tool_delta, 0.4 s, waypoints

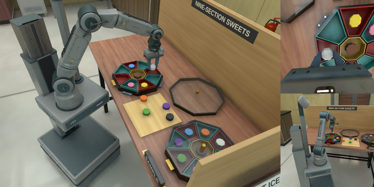R 96 718 998, 0 100 0, -91 0 -42, 39. Base. Camera 790, 2 69 72, 100 -3 0

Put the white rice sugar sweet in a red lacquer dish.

R496499504500500501499 B500500499
